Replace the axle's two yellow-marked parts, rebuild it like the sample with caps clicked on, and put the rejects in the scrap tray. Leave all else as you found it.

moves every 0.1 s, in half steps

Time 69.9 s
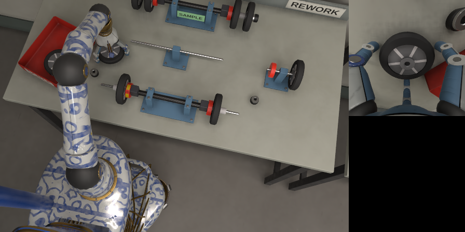C573 R430819423497600501403497523128t500428646i562536647m437536647e425718351

R500480500
R500460498t500502500i498499500m503499500
R500452494500500498500t500508500i493496500m507496500
R498458488498500494500t500511500i490494500m511494500
R494470482496500486500t500510500i490494500m510494500
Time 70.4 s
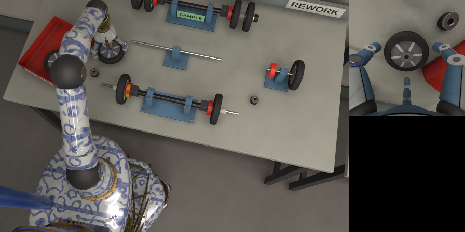C573 R430810422499600500403499522115t500435646i557533647m443533647e424714347

R492484474496500480500t500507500i490494500m510494500
R490492474496500478500t500505500i490494500m511494500
R492496476494500476500t500504500i490494500m511494500
R492498478492500474500t500506500i490494500m510494500
R494500478492500474500t500508500i489494500m510494500
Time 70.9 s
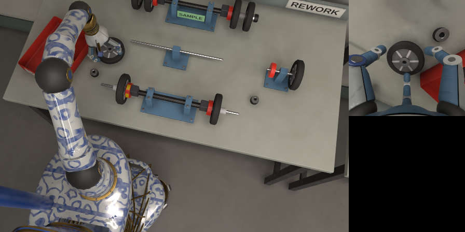C573 R429808416517599497404517522089t500443646i544525647m457525647e415712344

R492500478494500476500t500509500i489494500m510494500
R492500478494500476500t500509500i489494500m510494500
R492498476494500474500t500511500i489494500m510494500
R490500478494500474500t500512500i489494500m510494500
R490500478494500476500t500512500i495497500m504497500
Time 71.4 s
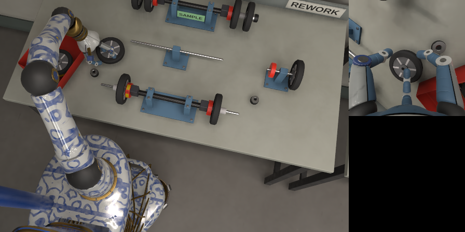C573 R427807410539592492411540521057t500457646i528516647m471517647e405713342

R492500478494500476500t500512500i495497500m504497500
R492498476494502474500t500511500i498499500m503498500
R492500478494502474500t500502499i493496498m507496498
R492500478492500476500t500501500i499500500m502499500
R492500478492500476500t500501500i498499499m502499499
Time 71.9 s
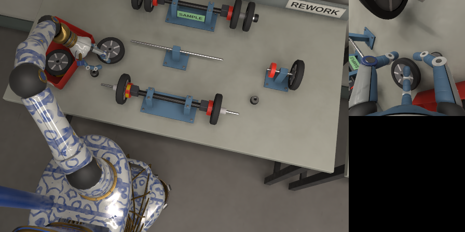C573 R425807403561578486424562518035t500470646i520512646m479511646e396716342

R490500478494500474500t500509498i492495497m508496497e458522498
R490500478494500474500t500501501i502501501m499501501e458522496
R492500476494500476500t500501500i500499500m501500500
R492500478494500476500t500498501i505503502m495503502
R492500478494500474500i503502501
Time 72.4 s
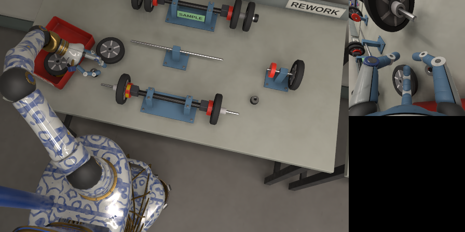C573 R424806397576563483438577514031t500474646i520511646m481511646e386721341

R490500478494500476500
R492500478494500476500
R492498476494500476500
R492498478494502474500
R492500478492502474500
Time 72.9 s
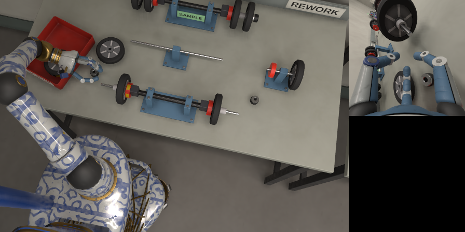C573 R422805391589541480460591510035t500474646i522513647m478513646e378728341

R492500478492500476500
R492498476494500476500
R492500478494500476500
R494500478494500476500
R496498474494500476500
